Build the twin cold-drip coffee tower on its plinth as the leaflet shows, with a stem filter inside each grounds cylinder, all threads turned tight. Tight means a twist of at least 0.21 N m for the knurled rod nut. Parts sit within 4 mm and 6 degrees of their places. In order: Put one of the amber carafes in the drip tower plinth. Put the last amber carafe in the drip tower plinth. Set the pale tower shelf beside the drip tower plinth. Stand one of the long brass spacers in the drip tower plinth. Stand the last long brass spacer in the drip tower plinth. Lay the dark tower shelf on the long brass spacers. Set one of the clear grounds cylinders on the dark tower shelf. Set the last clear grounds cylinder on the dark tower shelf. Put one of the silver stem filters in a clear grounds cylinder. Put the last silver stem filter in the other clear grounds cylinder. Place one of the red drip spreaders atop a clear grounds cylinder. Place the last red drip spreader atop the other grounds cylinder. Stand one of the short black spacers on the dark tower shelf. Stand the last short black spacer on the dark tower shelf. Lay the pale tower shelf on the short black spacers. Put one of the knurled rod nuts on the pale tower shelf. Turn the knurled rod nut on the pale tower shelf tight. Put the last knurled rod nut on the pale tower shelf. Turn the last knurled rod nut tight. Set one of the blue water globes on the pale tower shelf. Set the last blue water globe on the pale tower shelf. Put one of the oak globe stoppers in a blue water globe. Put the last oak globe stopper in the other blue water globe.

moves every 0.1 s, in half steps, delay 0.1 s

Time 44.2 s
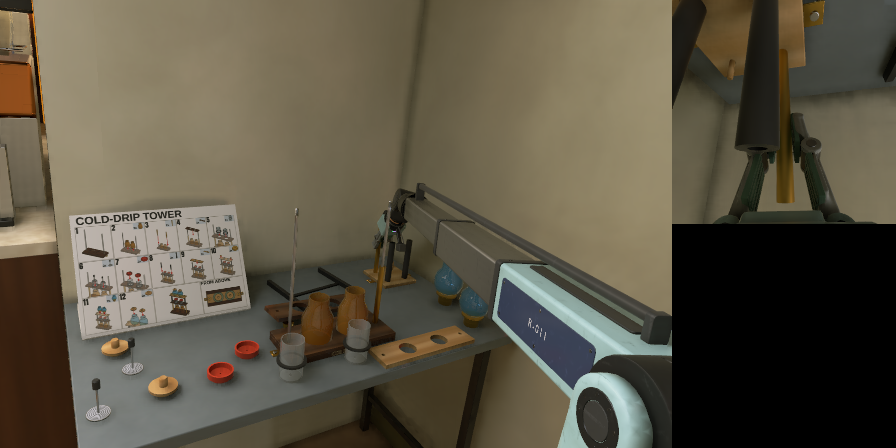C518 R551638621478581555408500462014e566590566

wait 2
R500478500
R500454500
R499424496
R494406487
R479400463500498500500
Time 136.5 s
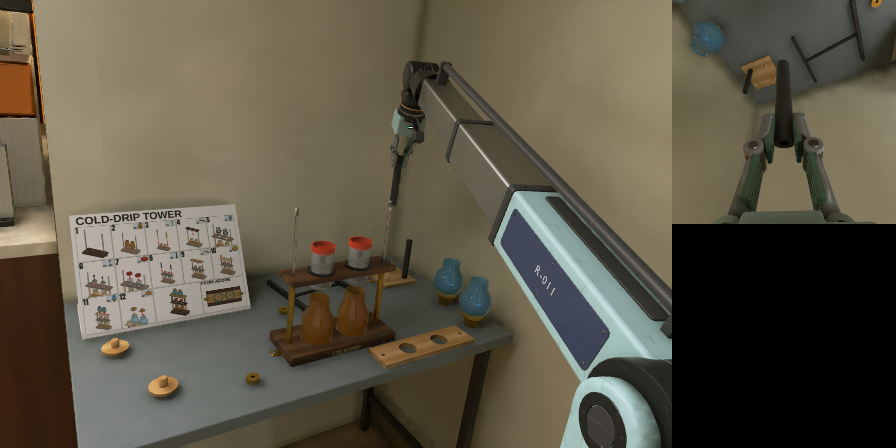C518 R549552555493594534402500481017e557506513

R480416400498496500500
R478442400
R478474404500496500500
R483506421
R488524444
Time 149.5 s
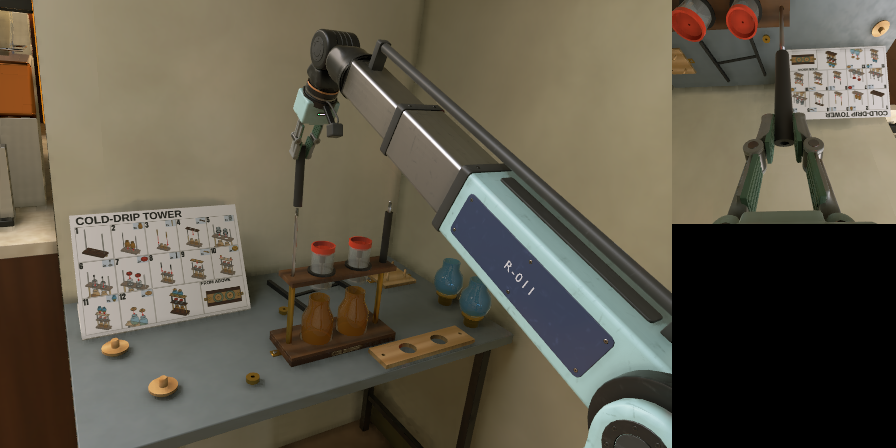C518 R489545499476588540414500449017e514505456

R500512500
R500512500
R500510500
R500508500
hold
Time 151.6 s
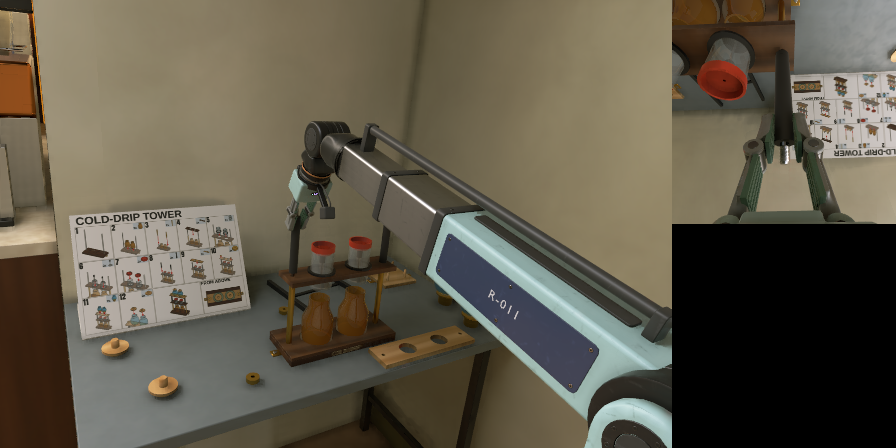C518 R489585499476588540414500449017e515540455

hold
hold
hold
R500500500500500500513
hold
hold
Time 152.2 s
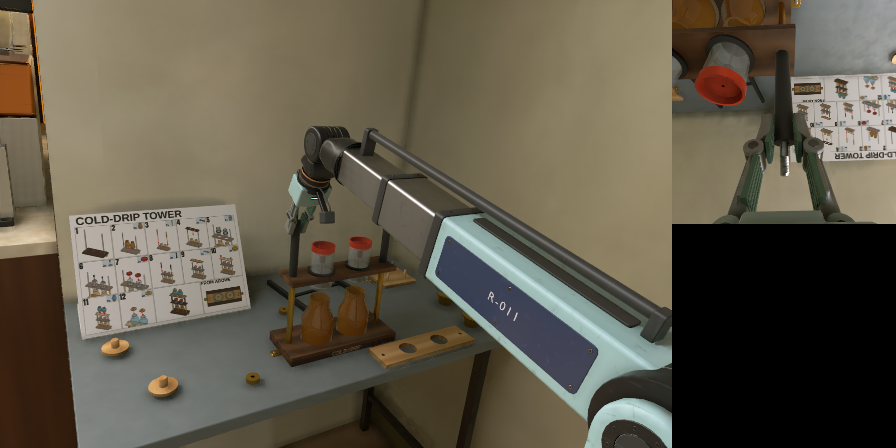C518 R489587499476588540414500449019e515541455

hold
hold
hold
R500478500
R500454500
R504428499498506500500
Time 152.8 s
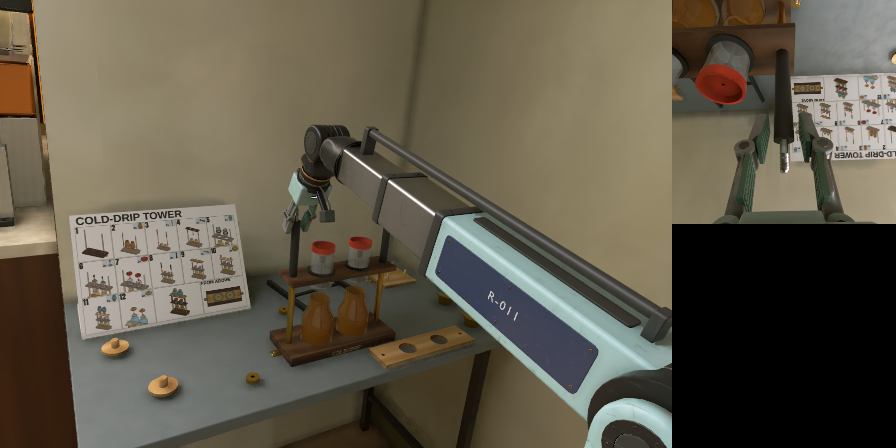C518 R489585499476588540414500449031e515541455

R515412496496512497515
R544412490494522497500
R577424485493528495535
R608458483490536497500
R623492486488540496540
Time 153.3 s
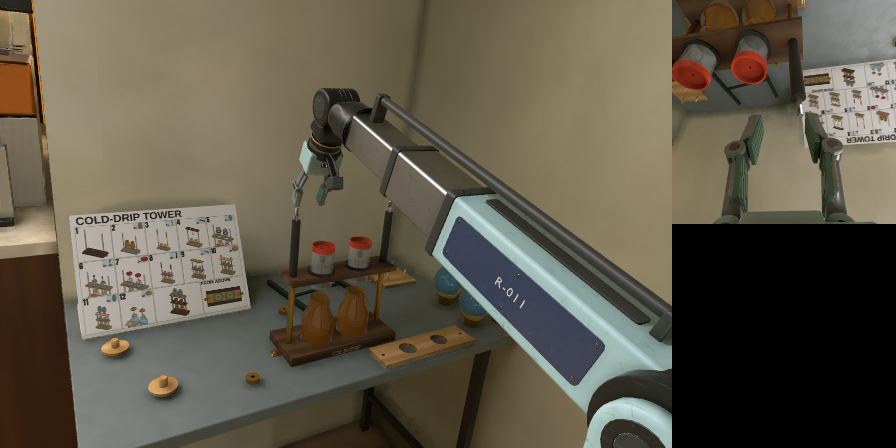C518 R497569497483590540408500460055e517526454

R631526491488542496500
R628546495486544496510
R623562500486544496500
R615570505486546498500
R606578509486546498500
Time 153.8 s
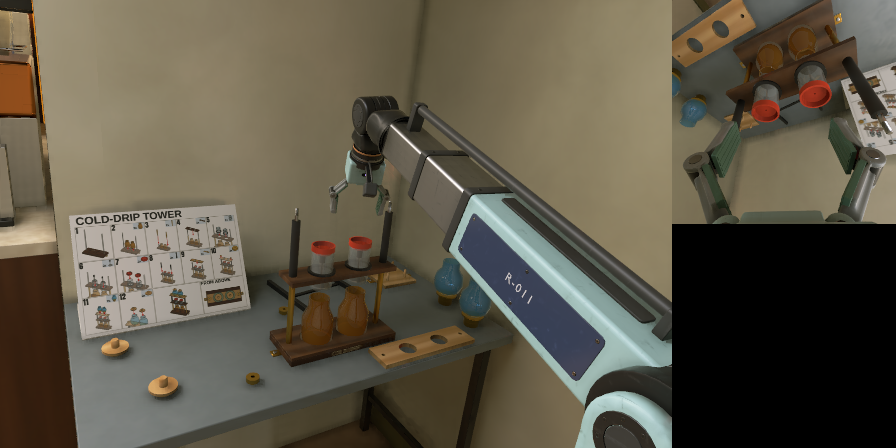C518 R523576496496594534401499490089e534528454

R599582513486546500500
R593586516486546500500
R588590519486546502500
R582594520486546502500
R577596523485544504500
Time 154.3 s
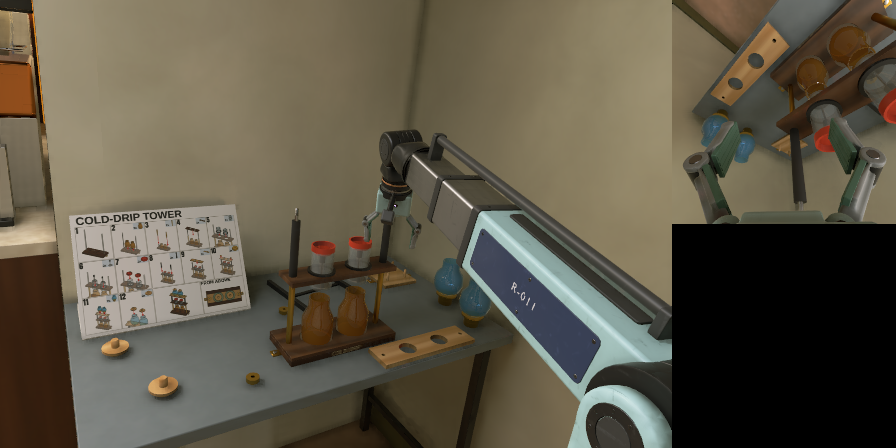C518 R545595499506597523404499526089e549544463

R573600525485544504500
R569604526487544504500
R567608528487546506500
R564610530489546506500
R560614531489546508500
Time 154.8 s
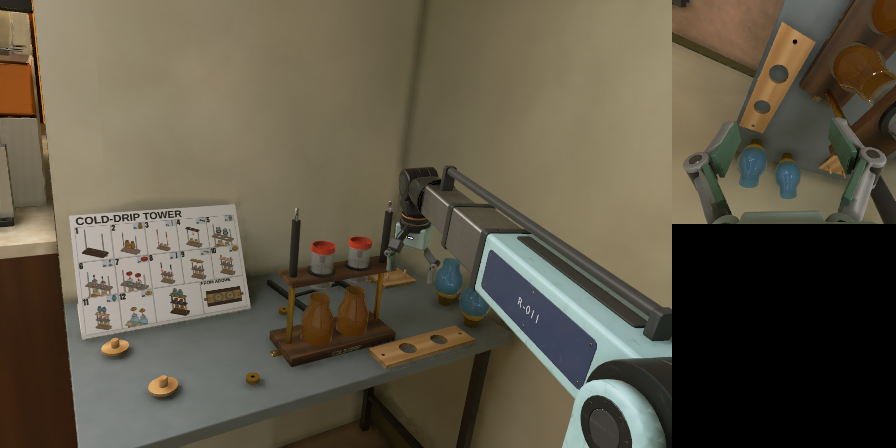C518 R560617505507599511417500556089e560562474

R558618533491544509500
R552622532491542509500
R550622532491540509500
R542616530493536509500
R536606528495532507500
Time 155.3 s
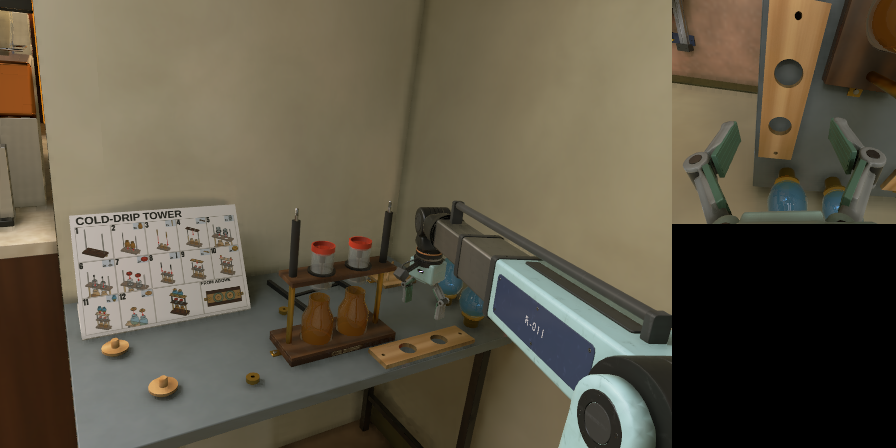C518 R570640511504600503436500577089e569579483

R525590520495524505500
R518570515497518504500
R509544509
R504522503500506502500
R502506500
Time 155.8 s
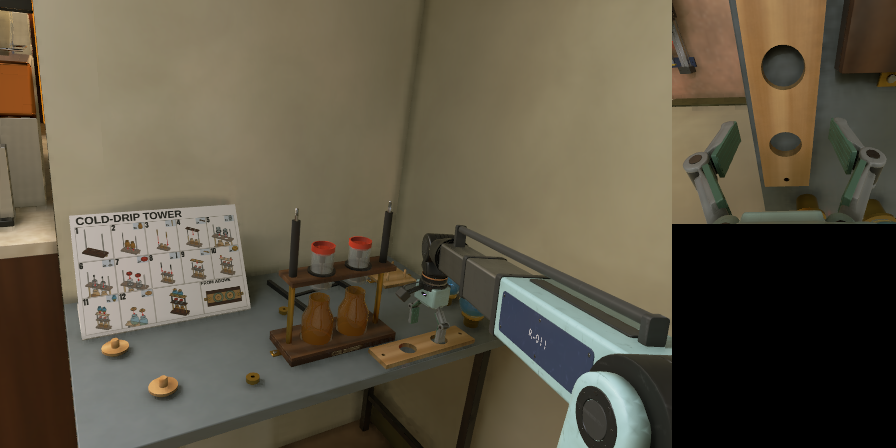C518 R574656515500600500448500585089e576594490

hold
hold
R500522502
R498542502
R498554502
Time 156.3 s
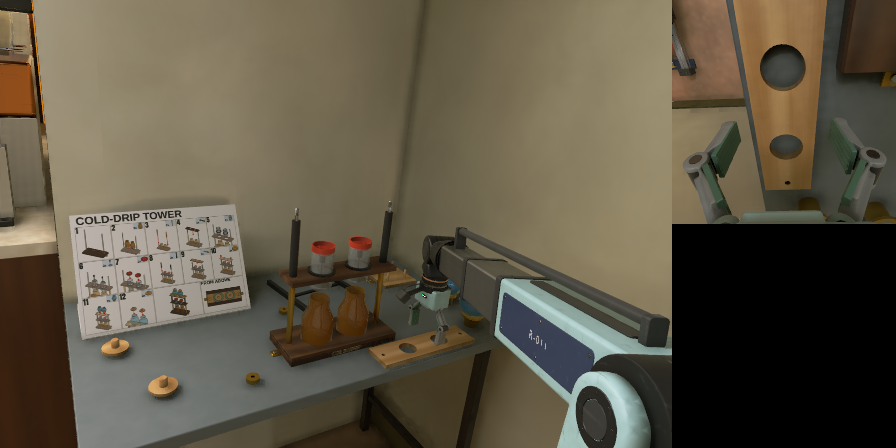C518 R574659515500600500449500586089e576598490

R498550500
R500534500
hold
hold
R500502500500500500474
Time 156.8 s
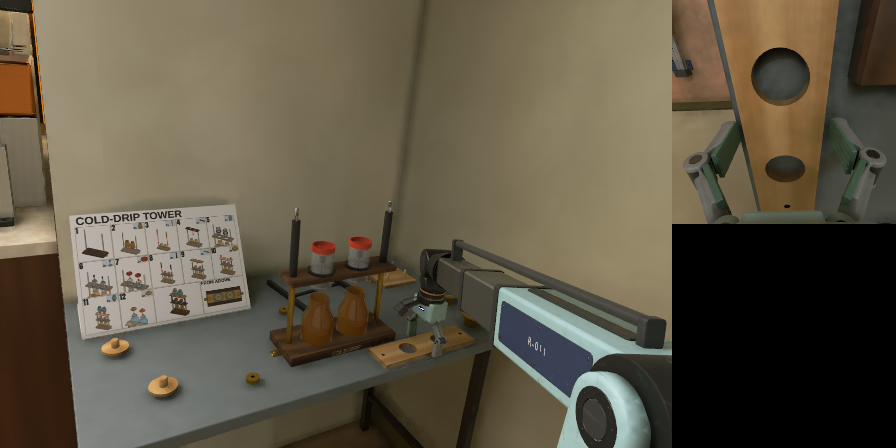C518 R574666515500600500449500586089e576603491

hold
R500500500
hold
hold
hold
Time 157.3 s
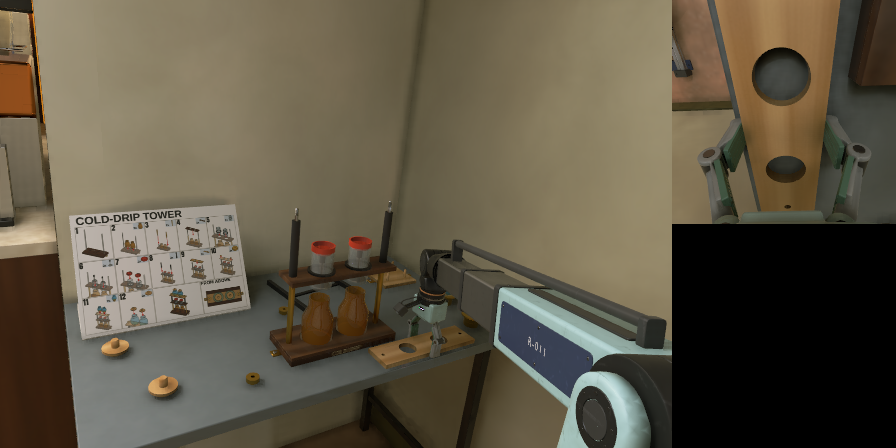C518 R574666515500600500449500586075e576604491

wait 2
R500478500
R498454498
R489424492
R480402485
R469386479
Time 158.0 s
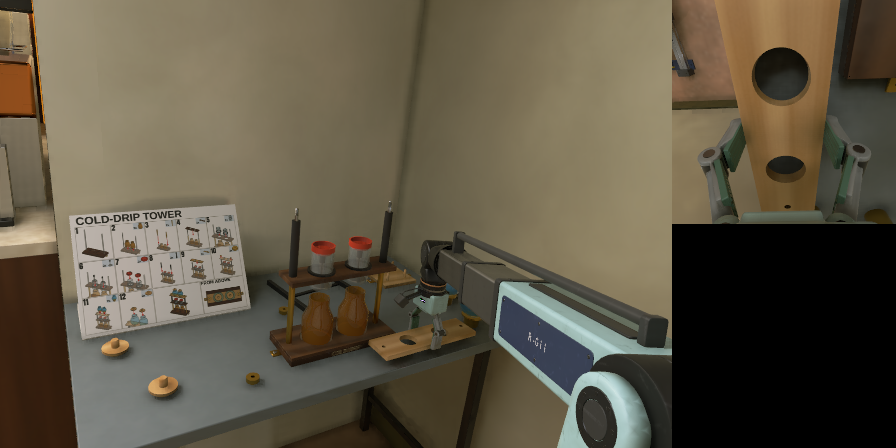C518 R573658514500600500449500586075e576598490

R461374476
R455368475
R455366475
R453368477
R451368479
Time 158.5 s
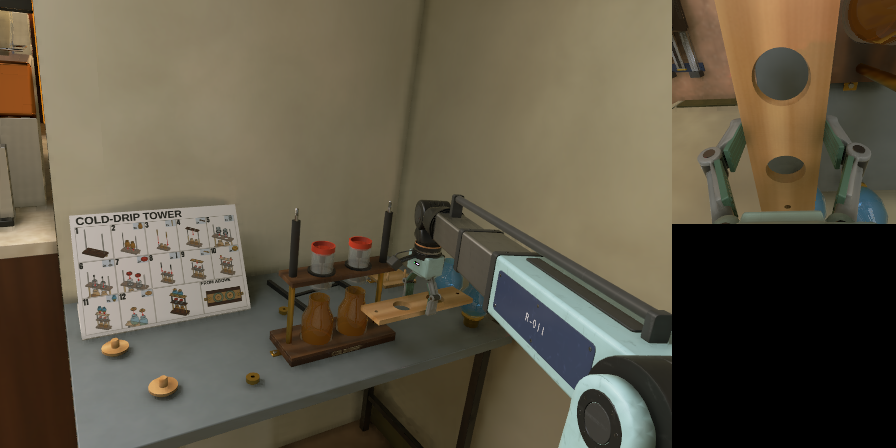C518 R564629509500600500449500586075e567571484

R448368482
R446368484
R441370487
R439370489
R436372493
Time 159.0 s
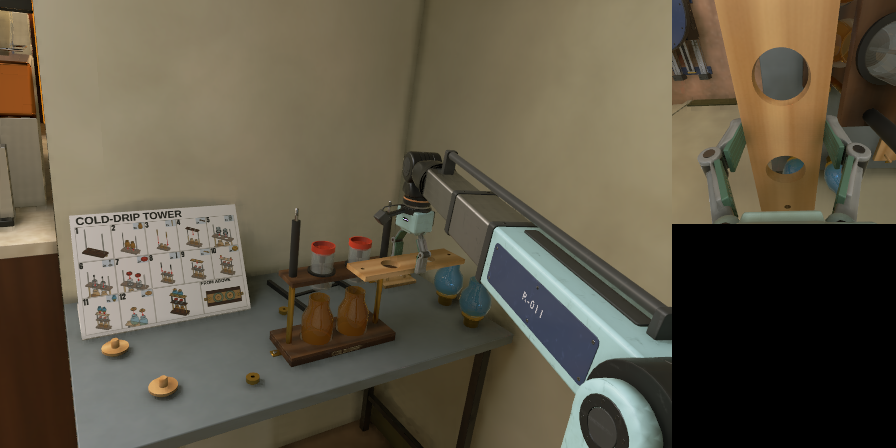C518 R554604506500600500449500586075e560552482

R432374496
R425380503
R418384508
R406396519
R399410528
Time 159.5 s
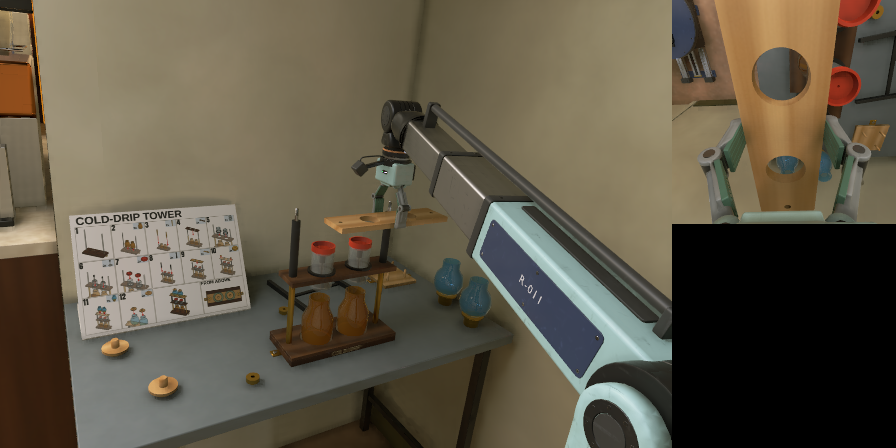C518 R536576507500600500449500586075e543525483

R395444537
R401476542
R420508539
R443526532
R469524518
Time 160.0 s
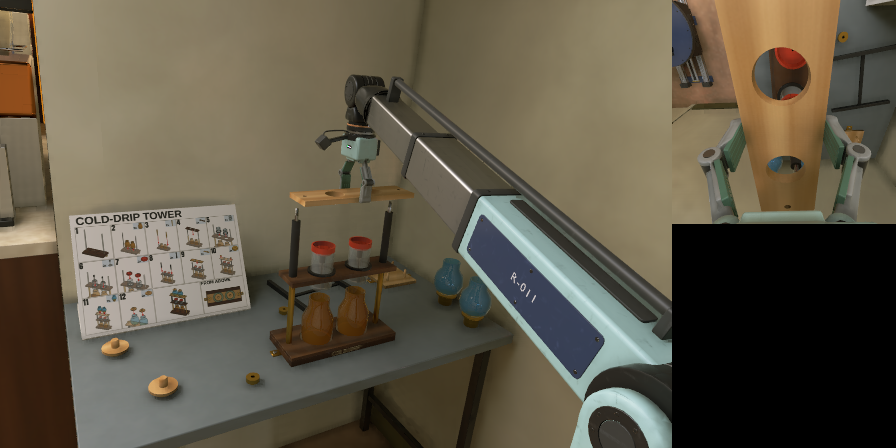C518 R518571514500600500449500586075e526521492

R487514508
hold
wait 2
R500500500
R500504500
R500508502
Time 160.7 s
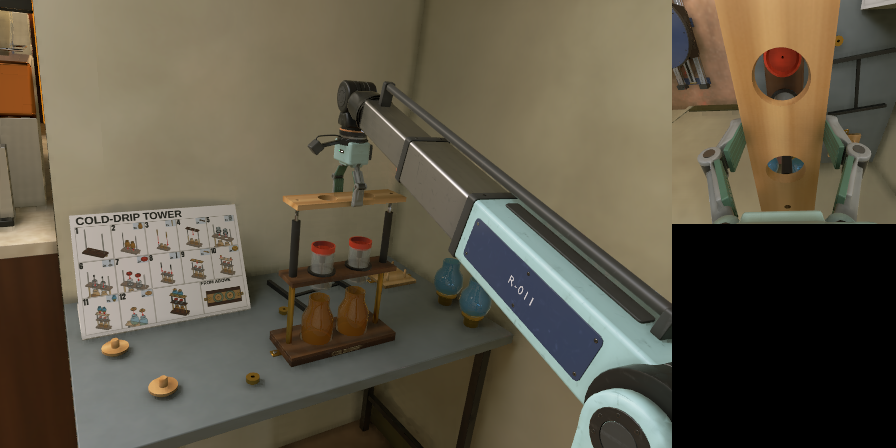C518 R516573515500600500449500586075e525522493

R500512502
R500512500
R500512500
R500512500
R500508500
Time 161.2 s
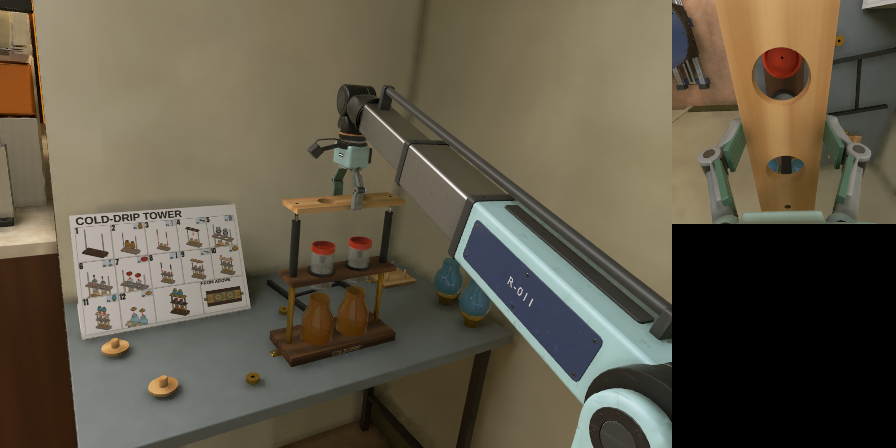C518 R516576516500600500449500586075e525525493

hold
hold
hold
R500516500
R500532500
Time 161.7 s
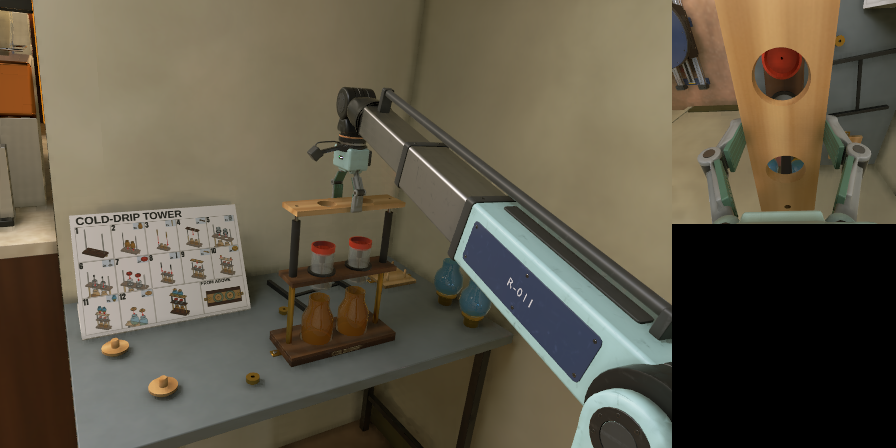C518 R516577516500600500449500586075e525526493

R500534500
R500524500
R500512500
hold
hold
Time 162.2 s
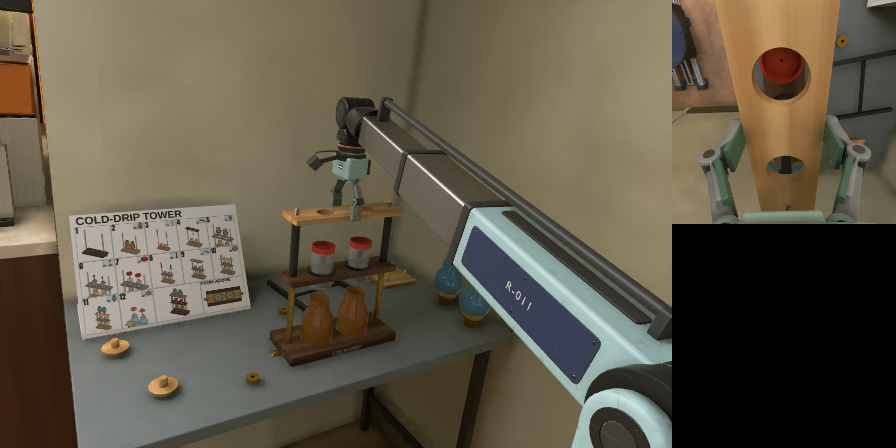C518 R516582516500600500449500586075e525530493

hold
R500500498500500500512
hold
hold
hold
hold
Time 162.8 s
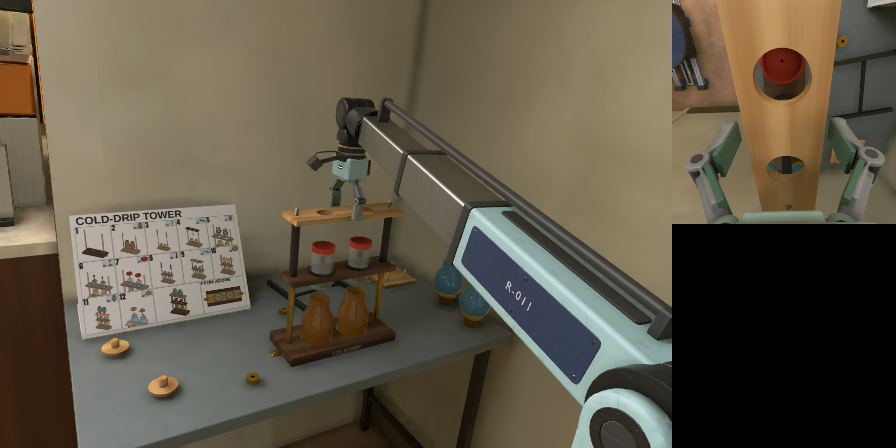C518 R516582515500600500449500586087e525530493

hold
R500478500
R499456494500498500497
R494440469500490500500
R487438437500480500487
R480448404500470500500
R475462383500462500486
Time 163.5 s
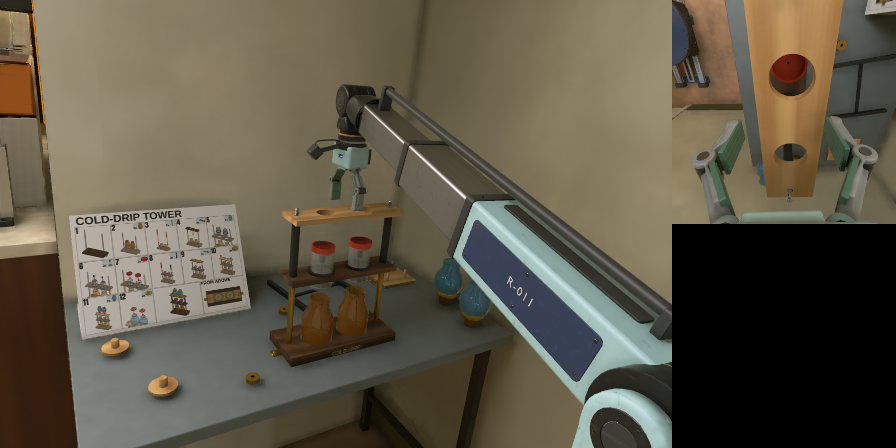C518 R514573509500600500443500582073e524521485

R468490372500456500500
R462520373500454500489
R456550386498452500500
R452574402498452500500
R449590422498452500500
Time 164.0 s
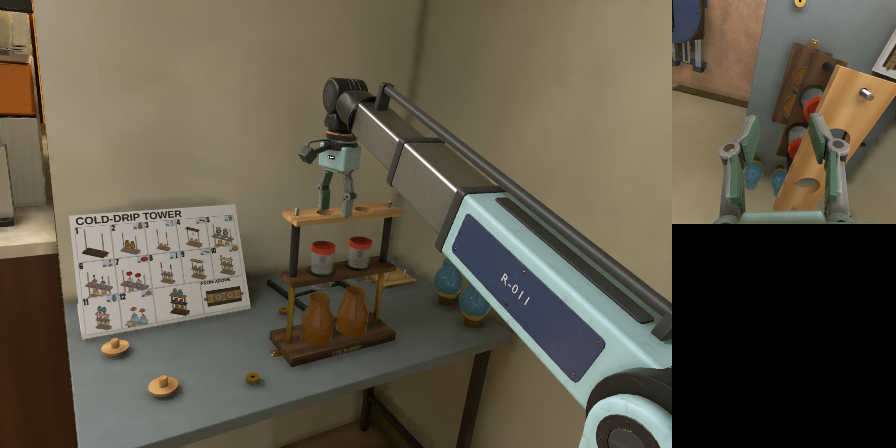C518 R507574484500600500420500560051e518526461

R447600436500452500500
R447606450500450500500
R448610458500450500500
R448612466500450500500
R447612472500452502500
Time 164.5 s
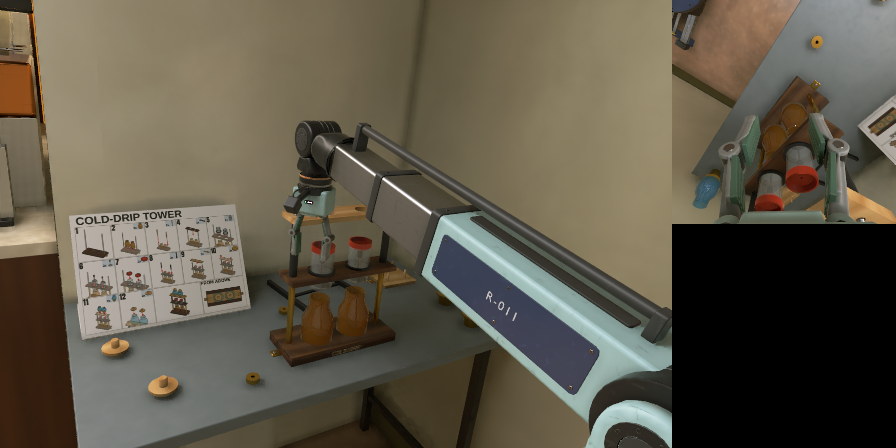C518 R497593473501600500405500531051e510541452

R447614478500452502500
R444618482500452502500
R443622486500450500500
R441624487500450500500
R443626490500452500500
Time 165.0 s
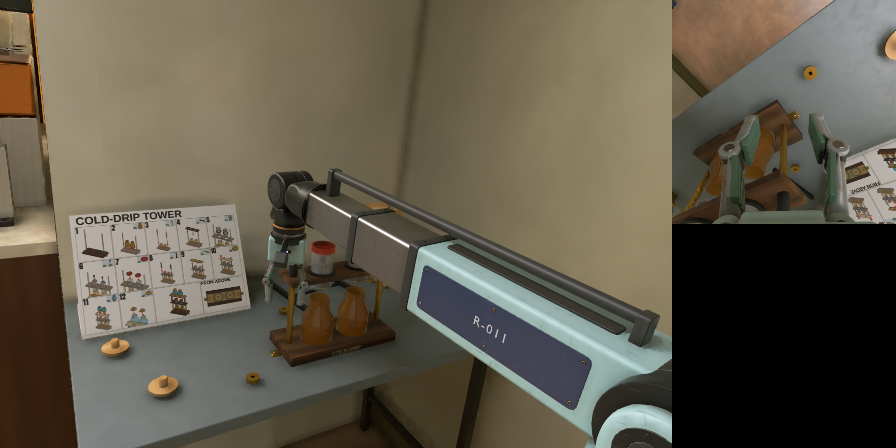C518 R486618468500600500400500496051e501562448

R445626492500454500500
R452622495500460500500
R458612496500466502500
R470594498500472502500
R482576497500480502500
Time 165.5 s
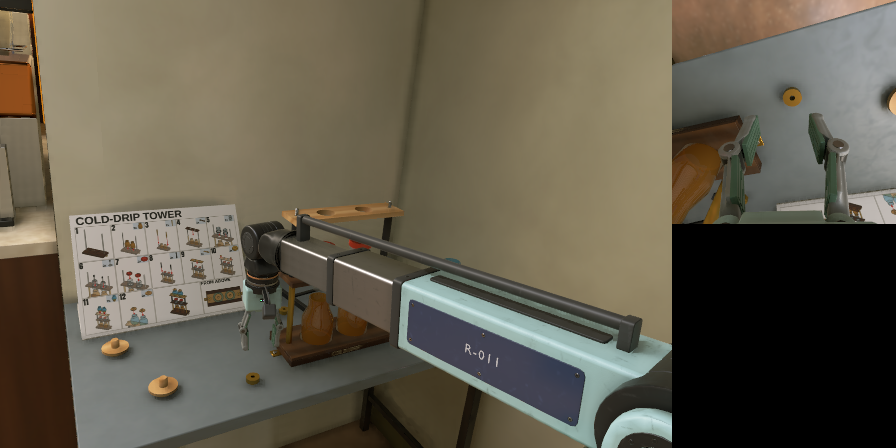C518 R475644467500600500406500465051e491584448

R492548499500488500500
R496522499500494500500
hold
hold
R500500500
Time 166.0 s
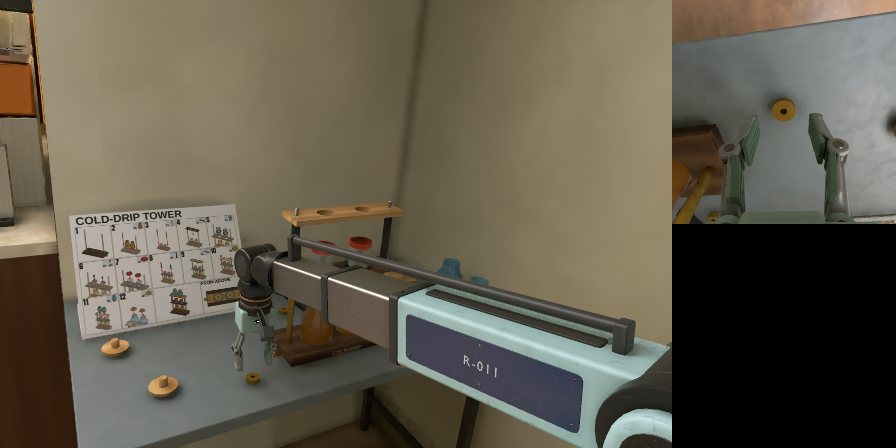C518 R472654466500600500410500456051e488593448

hold
R500512500
R500536500
R500552502
R500556502
R502544500
R502526500
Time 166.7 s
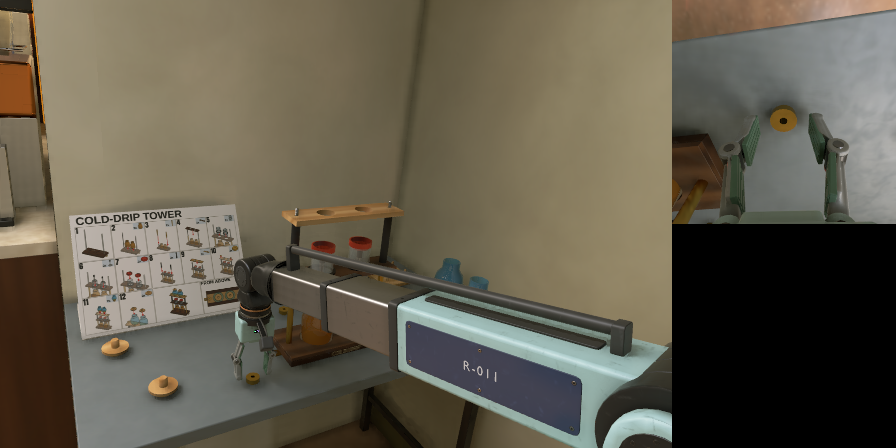C518 R472662466500600500410500456051e488600448

R500510500
hold
R500500500500500500465
hold
hold
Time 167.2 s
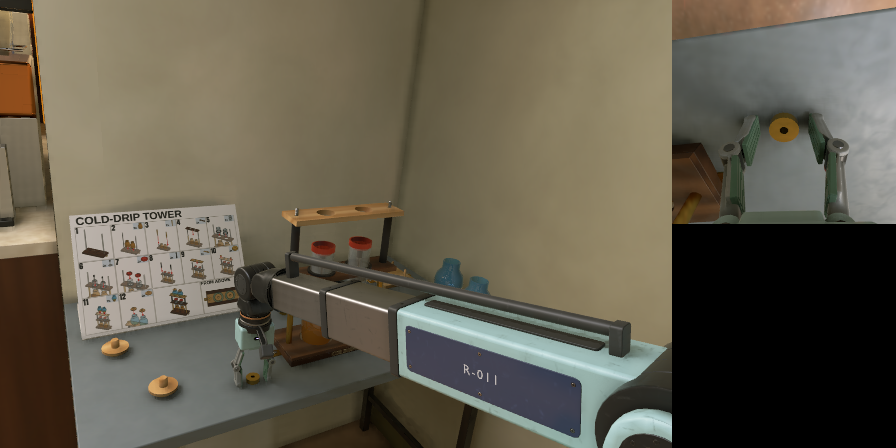C518 R473664466500600500410500456049e488602448

hold
hold
hold
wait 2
R500480500
R500456500500498500500
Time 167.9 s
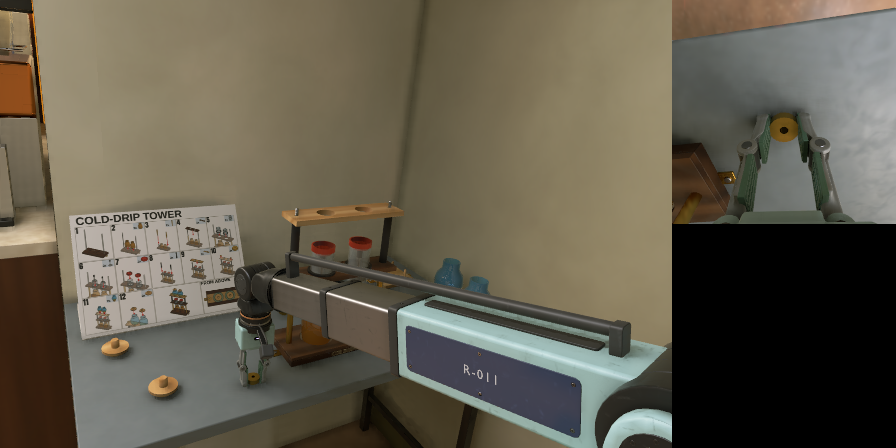C518 R473664466500600500410500456027e488602448

R500428500500490500500
R502408500500482500500
R504390503500472500500
R505376505500466500500
R507368509500460500500
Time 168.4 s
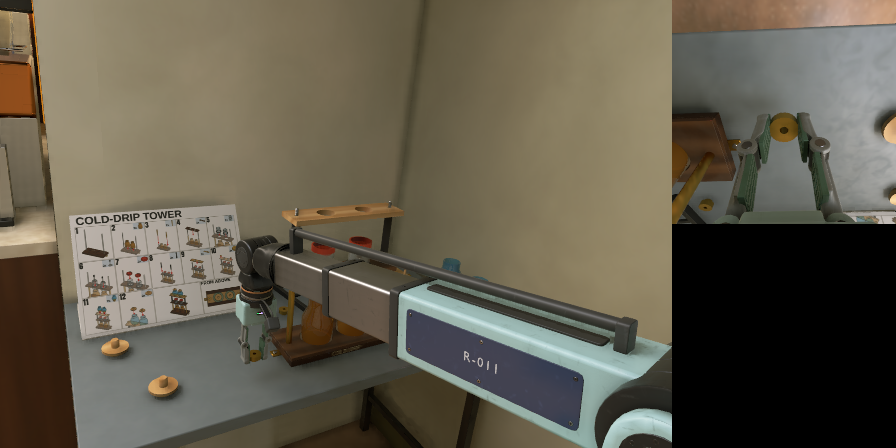C518 R473644467500600500417500444027e489584448

R508366511500456500500
R508366513500454500500
R510368514500454500500
R510372518500454500500
R511374520500452500500
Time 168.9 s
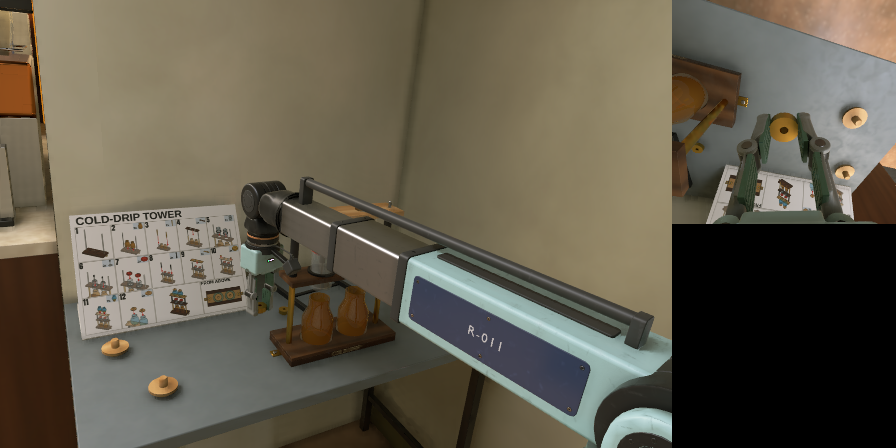C518 R475616470500600500439500421027e491560450

R511376522500452500500
R513378524500452500500
R514378530500454500500
R515378535500454498500
R518378543500454498500
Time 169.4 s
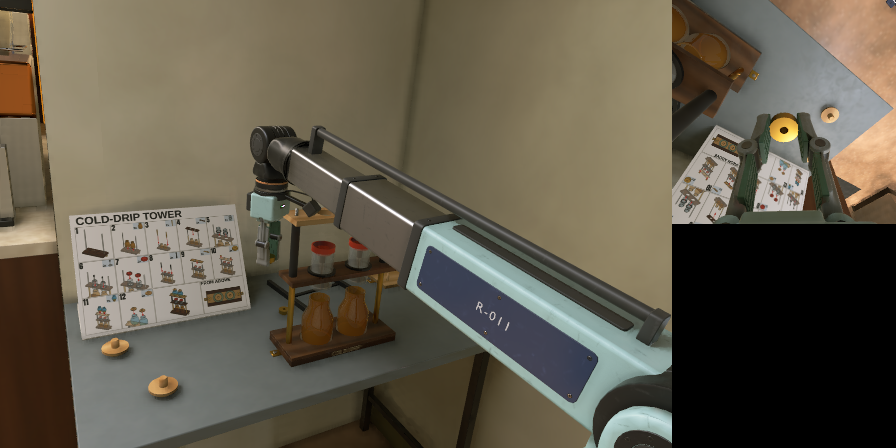C518 R478590475500600500469500405027e493538456

R523380550500454500500
R529388563500454500500
R535402576500456500500
R538436586500462500500
R540470587500468500500
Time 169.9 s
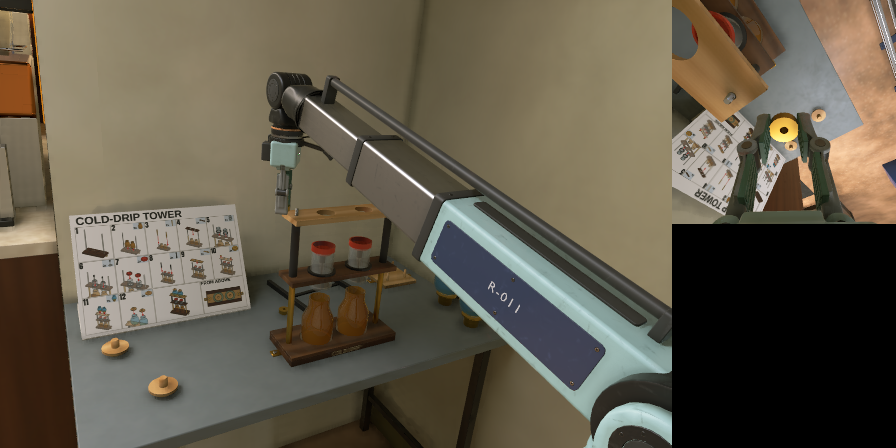C518 R483569487500600500499500400027e496521465

R532506573500474500500
R525524552500480500500
R514524528
hold
R503504505
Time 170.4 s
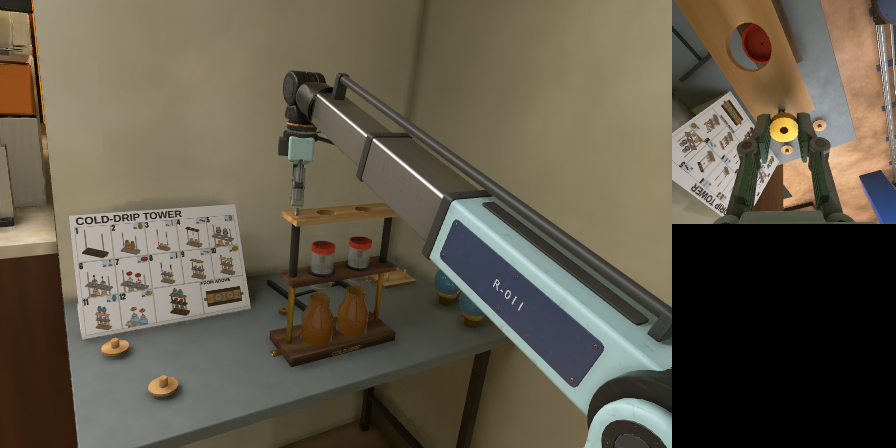C518 R488571499500600499514499401027e501520479

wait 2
R500502502
R498506502
R498512502
R498514502
R500514500
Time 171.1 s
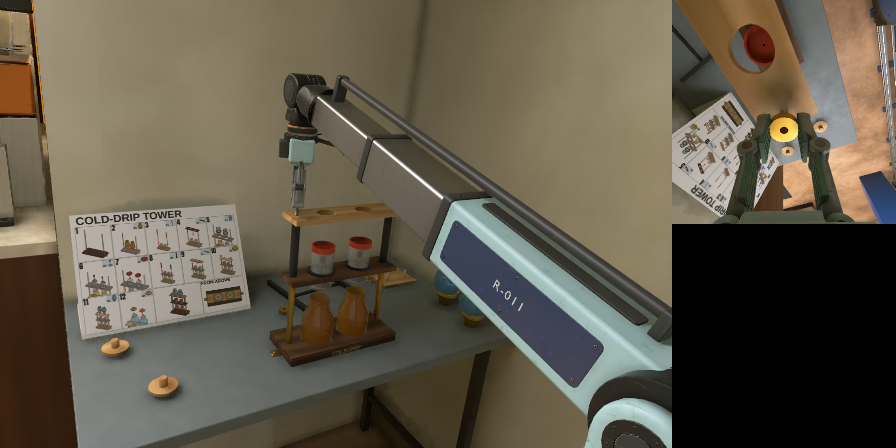C518 R488572499500600500514500401027e501521479

R500514500
R500516500
R500518502
R500514502
hold
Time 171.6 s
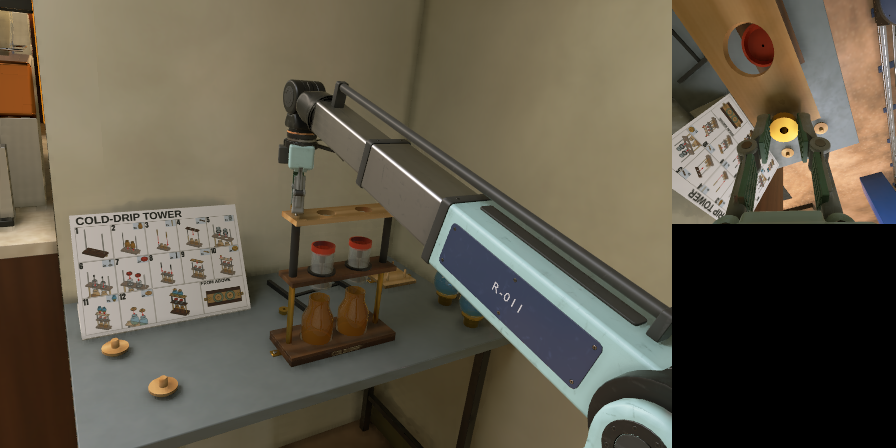C518 R488575499500600500514500401027e501525479

hold
R500500500
hold
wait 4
R498500502502544500500
R498500502502588500500
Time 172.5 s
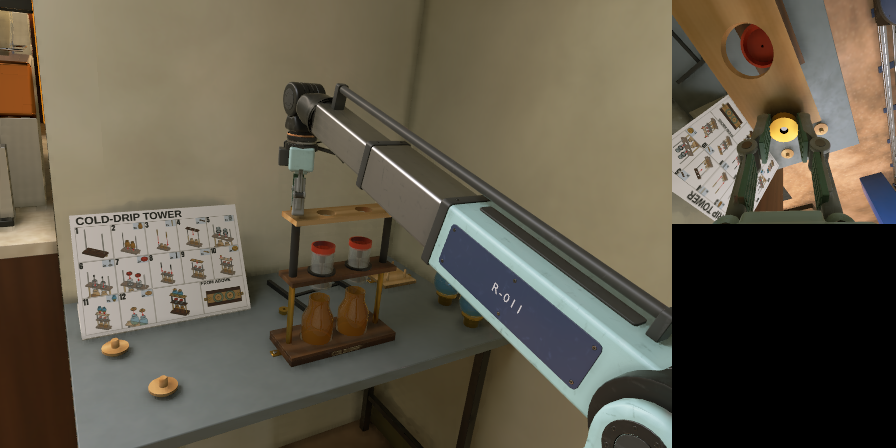C518 R488576499500600500509500400027e501525479

R498500502500622500500
R498500502500634500500
R498500502500638500500
R498500502500638500500
R498500502500638500500
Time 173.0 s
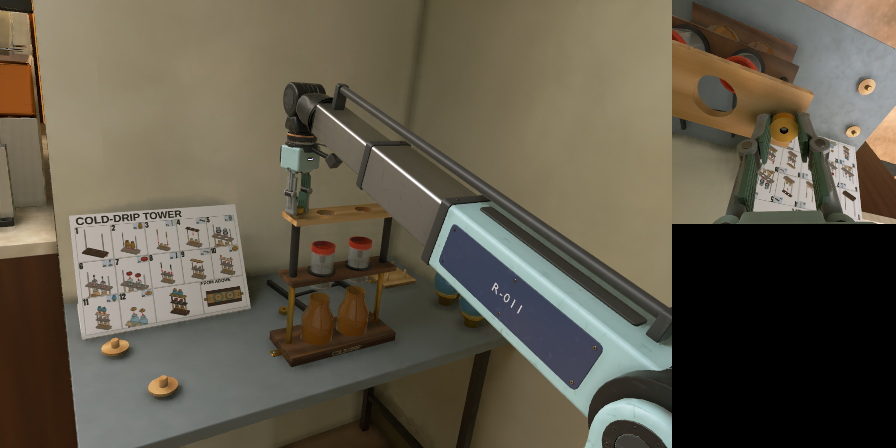C518 R488576499500600500426500433026e501525479

R498500502500638500500
R498500502500638500500
R500500502500640500500
R500500502500640500500
R500500502500640500500
